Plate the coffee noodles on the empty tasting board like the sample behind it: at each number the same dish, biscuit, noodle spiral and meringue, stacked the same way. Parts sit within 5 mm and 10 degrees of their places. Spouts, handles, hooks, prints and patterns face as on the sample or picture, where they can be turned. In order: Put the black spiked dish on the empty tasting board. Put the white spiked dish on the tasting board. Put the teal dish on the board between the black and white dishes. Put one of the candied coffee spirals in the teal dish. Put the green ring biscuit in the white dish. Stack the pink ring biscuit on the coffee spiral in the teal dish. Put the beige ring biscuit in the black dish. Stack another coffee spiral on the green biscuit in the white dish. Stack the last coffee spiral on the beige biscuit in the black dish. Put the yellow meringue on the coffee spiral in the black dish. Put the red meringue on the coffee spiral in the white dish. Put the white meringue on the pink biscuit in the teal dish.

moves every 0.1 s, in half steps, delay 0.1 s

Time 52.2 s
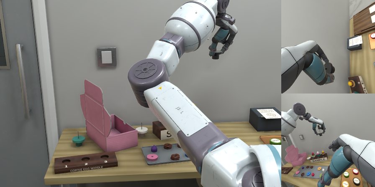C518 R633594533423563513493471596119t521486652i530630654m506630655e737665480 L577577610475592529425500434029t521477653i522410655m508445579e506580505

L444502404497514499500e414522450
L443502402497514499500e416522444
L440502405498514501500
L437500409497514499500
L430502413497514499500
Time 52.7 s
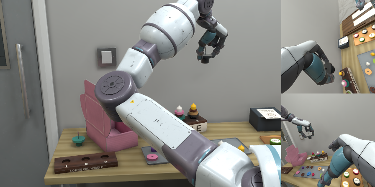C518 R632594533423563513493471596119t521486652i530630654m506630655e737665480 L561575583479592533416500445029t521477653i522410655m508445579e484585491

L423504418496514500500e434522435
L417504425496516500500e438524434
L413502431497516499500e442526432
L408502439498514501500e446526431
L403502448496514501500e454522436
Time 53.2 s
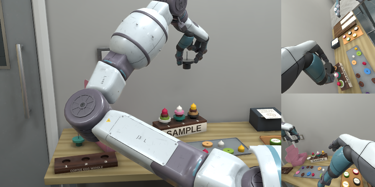C518 R632594533423563513493471596119t521486652i530630654m506630655e737665481 L539575562484592535409500458029t521477653i522410655m508445579e466592473

L399502455496516500500e459522439
L395502466497516499500e466520445
L392502475498514501500e474516454
L388502483498514501500e480516465
L389502491498514501500e485512473
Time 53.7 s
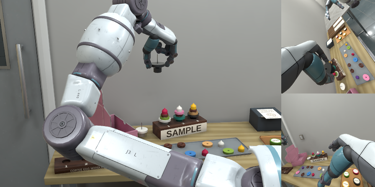C518 R632594533423563513493471596119t521486652i530630654m506630655e737665481 L514575552488592536405500470029t521477653i522410655m508445579e455598457

L389502496498512501500e490504480
L389502496498512501500e493502481
L389504496499512503500
L394520498499512503500
L406540500499510503500
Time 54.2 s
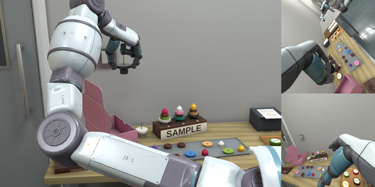C518 R632594533423563513493471596119t521486652i530630654m506630655e737665481 L482576550494593537401500484029t521477653i522410655m508445579e452600451

L426568498499508503500
L448592499498506501500
L466606500e479530446
L476608499500502500500e478526442
L482608498e483524444
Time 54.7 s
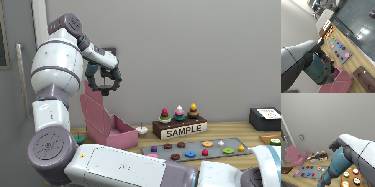C518 R632594533423563513493471596119t521486652i530630654m506630655e737665481 L466598550496593537401500490029t521477653i522410655m508445579e448606442

L487608499
L491608499500502500500
L493608498
L494610500
L496608500
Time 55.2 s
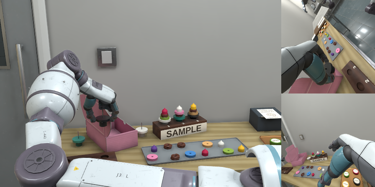C518 R632594533423563513493471596119t521486652i530630654m506630655e737665481 L463628549496593537400499491029t521477653i522410655m508445579e444612429

L497598499
L499584498
L499562498
L502540499
L502518499
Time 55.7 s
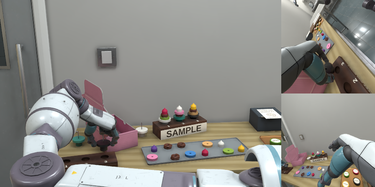C518 R632594533423563513493471596119t521486652i530630654m506630655e737665481 L462651549496593537400500491029t521477653i522410655m508445579e443614422

L500504500
hold
hold
L502508499
L502518499
L501522497
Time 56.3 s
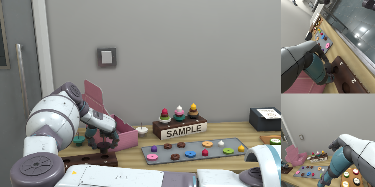C518 R632594533423563513493471596119t521486652i530630654m506630655e737665481 L462652549496593537400500491029t521477653i522410655m508445579e443614422

L499522498
L500520500
L500518500
L500512500
hold
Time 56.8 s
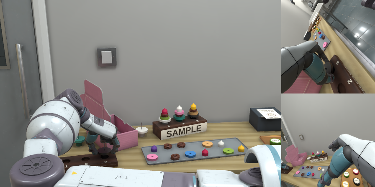C518 R632594533423563513493471596119t521486652i530630654m506630655e737665481 L463658549496593537400500491029t521477653i522410655m508445579e443614421

hold
hold
Lt500497500i500504500
Lt501500500i500501500
Lt500501500i500499500
hold
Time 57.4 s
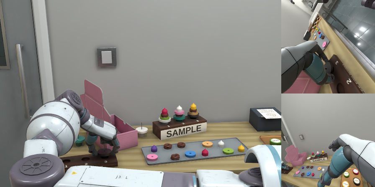C518 R632594533423563513493471596119t521486652i530630654m506630655e737665481 L463659549496593537400500491030t522478653i522409655m508445579e443614421

Lt500501500i500499500
Li500499500
Lt500505500i500495500m500500501
Lt500507500i500491500m500501507
Lm500502509
Lt500502500m500501509
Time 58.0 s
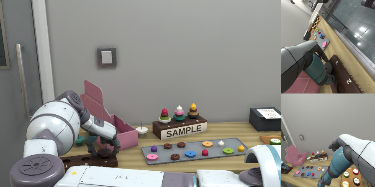C518 R632594533423563513493471596119t521486652i530630654m506630655e737665481 L463659549496593537400500491036t522482653i522405655m508445579e443614421

Lm500500507
Lm500499505
L500494500
L500480500
L500458500
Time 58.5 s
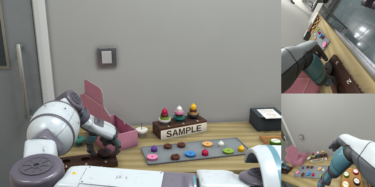C518 R632594533423563513493471596119t521486652i530630654m506630655e737665481 L463659549496593537400500491042t522485653i522399655m508446592e443614421

L500436500
L502416499
L504402500
L510396503500498500500t500503500i500496500
L512394504500494500500t500505500i500495500
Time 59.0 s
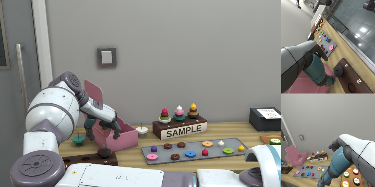C518 R632594533423563513493471596119t521486652i530630654m506630655e737665481 L463640549496593537400500491042t522485653i522399655m508446592e443613424

L527410504498488501500
L553438510499480498500
L574466514499470498500t500501500
L585486514500466500500
L591498514500466500500e500494500
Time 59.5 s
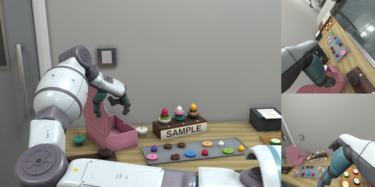C518 R632594533423563513493471596119t521486652i530630654m506630655e737665481 L474619551491593535403500476049t522490653i522395655m508446592e444612429

Re501498497 L592502516500464500500e502492506
L592502516501464497500
L592502516501464497500
L585502521501464497500
L575502527502466499500
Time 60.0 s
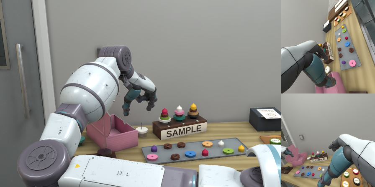C518 R632594533423563513493471596119t521486652i530630654m506630655e737664480 L497619555480593530417500445049t522490653i522394655m508446592e445611433

L559502535500466500500
L541502546499464498500e519492561
L520502559499464498500e521488560
L501498568502464499500
L486500576500464500500
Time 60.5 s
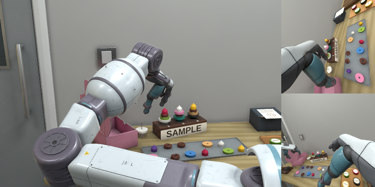C518 R632594533423563513493471596119t521486652i530630654m506630655e737664480 L511619566472594521440500420049t522490653i522394655m508446592e450610448

L477500584500464500500
L472502588501464502500
L472502588501466502500e539486567
L471502586501466502500
L469498587501464502500
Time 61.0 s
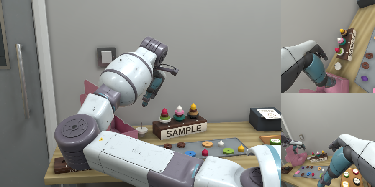C518 R632594533424563513493471596119t521486652i530630654m506630655e737664480 L505619588468594510470500405049t522490653i522394655m508446592e460608467

L473518579501466502500
L477544569501472502500
L482574548503480501500
L489594526503490501500e501530504
L491602510501496502500e489530489
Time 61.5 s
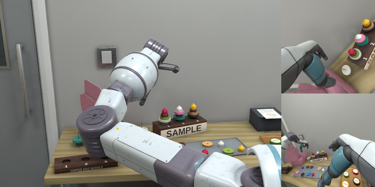C518 R632594534423563513493471596119t521486652i530630654m506630655e737664480 L499627607467594500498499400049t522490653i522394655m508446592e470609482

L494592502e489528489
L498574501e493528492
L501548502e495516493
L499532498
hold
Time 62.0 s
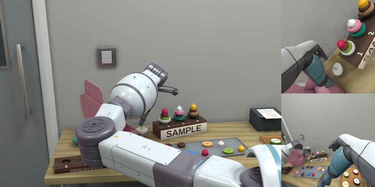C518 R632594533423563513493471596119t521486652i530630654m506630655e737664480 L498649608466594500500499400049t522490653i522394655m508446593e468616480

hold
hold
L502514499
L502530499
L502542499
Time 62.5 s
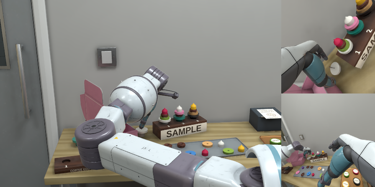C518 R632594533423563513493471596119t521486652i530630654m506630655e737664480 L498652608466594500500500400049t522490653i522394655m508446592e468617479

L500542500
L500536500
L500526500
L500514500
hold
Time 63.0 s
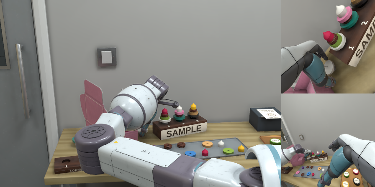C518 R632594533423563513493471596119t521486652i530630654m506630655e737664480 L498661608466594500500500400049t522490653i522394655m508446592e468620479

Lt500497500i500501500
Lt500494500i500504500
hold
Lt500495500i500504500
Lt500496500i500504500
Lt500496500i500504500
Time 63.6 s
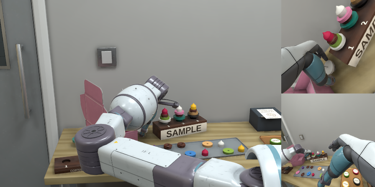C518 R632594533423563513493471596119t521486652i530630654m506630655e737664480 L498661608466594500500500400042t522485653i522398655m509446591e467620479

Lt500496500i500505500
Lt500496500i500505500
Li500505500
Lt500497500i499500500
Lt500497500i500499500
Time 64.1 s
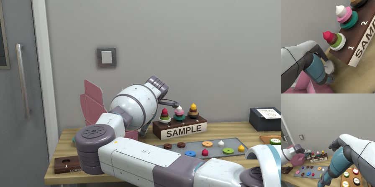C518 R632594533423563513493471596119t521486652i530630654m506630655e737664480 L498661608466594500500500400033t522479653i522404655m509446591e467620479

Lt500496500
Lt500501500i500501500
Lt500498500i500506500m500500499
Lt501495499i501509499m500500496
Lt500493499i501509499
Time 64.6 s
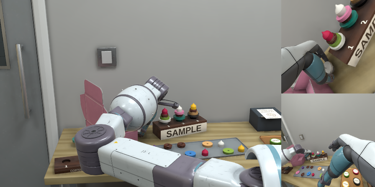C518 R632594533423563513493471596119t521486652i530630654m506630655e737664480 L498662608466594500500500400030t521476653i522405655m508446592e467621479

Lt500493499i501508499m500500496
Lt500493499m500500496
Lm500500496
Lm500500496
Lm500500496
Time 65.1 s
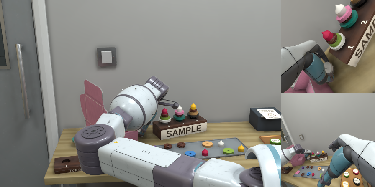C518 R632594533423563513493471596119t521486652i530630654m506630655e737664480 L498662608466594500500500400028t522475653i522408655m509446585e467621479

Lt500495499i500505499m500500498
L500498500t500498500i500502500m500500501
Lt500501500i500499500m500500503
hold
Lt500501500i500499500m500500501
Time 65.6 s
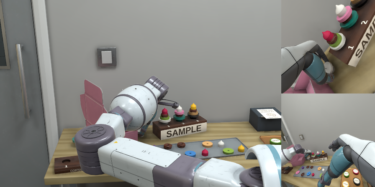C518 R632594533423563513493471596119t521486652i530630654m506630655e737664480 L498661608466594500500500400029t521476653i522408655m509446584e467620479

Lt500501500i500499500
Lt500503500i500497500
Lt500506500i500494500m500500502
Lt500505500i500495500m500500505
Lm500500506
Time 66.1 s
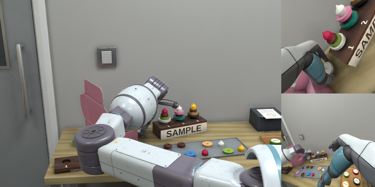C518 R632594533423563513493471596119t521486652i530630654m506630655e737664480 L498661608466594500500500400032t521478653i522405655m509446585e467620479

Lm500500505
Lt500501500m500500503
Lm500500502
hold
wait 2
L494500496
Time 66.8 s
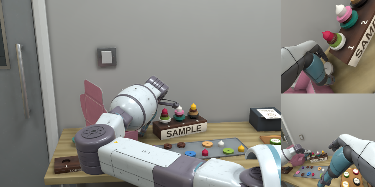C518 R632594533423563513493471596119t521486652i530630654m506630655e737664480 L498661608466594500500500400039t521483653i522401655m509446593e467620479

L487500494t500498500i500502500
Lt500495500i500505500
hold
Lt500496500i500505500
Lt500496500i500505500
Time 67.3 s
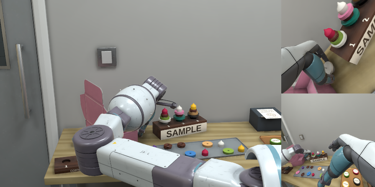C518 R632594533423563513493471596119t521486652i530630654m506630655e737664480 L496661607466594500500500400033t521479653i522405655m509446593e467620477

Li500506500
Lt500501500i500502500
Lt500498500i500504499m500500499
Lt501494499i501507499m500500496
Lt501492499
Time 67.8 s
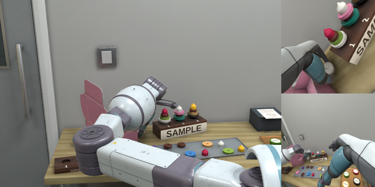C518 R632594533423563513493471596119t521486652i530630654m506630655e737664480 L496661607466594500500500400030t521478653i522409655m509446592e467620477

Lt501491499i501507499m500500496
Lt500492499m500500496
Lm500500496
Lm500500496
Lm500500496
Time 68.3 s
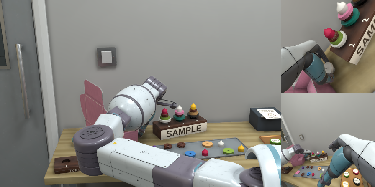C518 R632594533423563513493471596119t521486652i530630654m506630655e737664480 L496661607466594500500500400028t521477653i522410655m509446585e467621477

Lt500494499i500506499m500500498
Lt500498500i500502500m500500501
L498498501t500501500i500499500m500500503
hold
L500498500t500501500i500499500m500500501
Lt500501500i500499500
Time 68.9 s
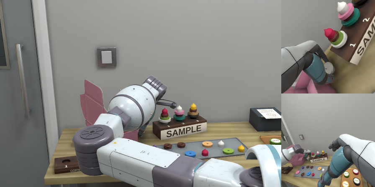C518 R632594533423563513493471596119t521486652i530630654m506630655e737664480 L496661607466594500500500400030t521478653i522408655m509446585e467620477

Lt500503500i500497500
Lt500506500i500493500m500500502
Lt500505500i500494500m500500505
Lt500502500m500500506
Lm500500505
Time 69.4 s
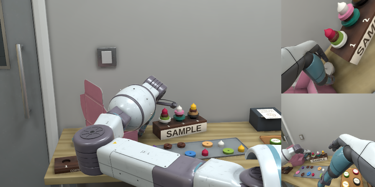C518 R632594533423563513493471596119t521486652i530630654m506630655e737664480 L496661607466594500500500400038t521483653i522402655m509446587e467620477

hold
L499500498
L494502496m500500501
L489502494e492494490
L492502495
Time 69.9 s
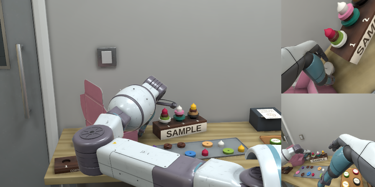C518 R632594533423563513493471596119t521486652i530630654m506630655e737664480 L496661607466594500500500400039t521483653i522401655m509446592e466620477

hold
L500500500500498500500
Lt500498500i500502500
Lt500495500i500505500
hold
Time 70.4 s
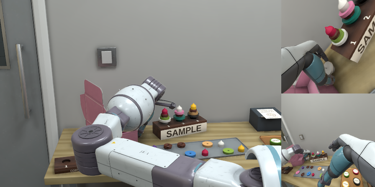C518 R632594533423563513493471596119t521486652i530630654m506630655e737664481 L495661606466594500500500400038t521483653i522401655m509446593e466620476

Lt500496500i500505500
Lt500496500i500505500
Li500506500
Lt500501500i500501500
Lt500497499i500504499m500500499
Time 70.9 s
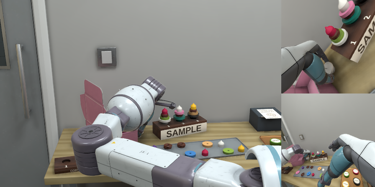C518 R632594533423563513493471596119t521486652i530630654m506630655e737664481 L495661606466594500500500400030t521478653i522408655m509446593e466620476

Lt501493499i501507499m500500496
hold
Lt501492499i501507499m500500496
Li501507499m500500496
Lm500500496
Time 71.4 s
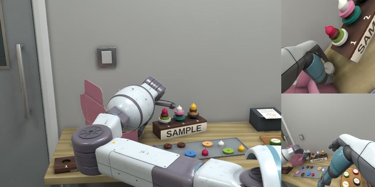C518 R632594533423563513493471596119t521486652i530630654m506630655e737664481 L495661606466594500500500400029t522477653i522409655m509446588e466620476

Lm500500496
hold
L500498500m500500496
L500488500
L500474500m500500496
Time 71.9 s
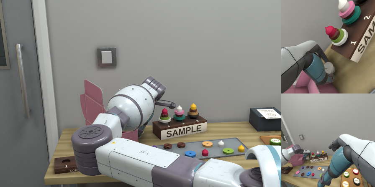C518 R632594533423563513493471596119t521486652i530630654m506630655e737664481 L495661606466594500500500400028t522477653i522409655m509446582e466620476

L500458500
L499444498m500499498
L500424496
L500406494e504466505
L500396489e503460501
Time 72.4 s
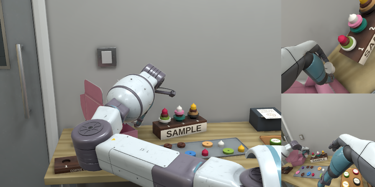C518 R632594533423563513493471596119t521486652i530630654m506630655e737664481 L495646606466594500500500400029t522477653i522409655m509445579e466616477

L500392483500502500500e503462503
L499392475e502464499
Re500500500 L497396465e497466493
L496402450500502500500e488468481
L494416436498502501500e481474473
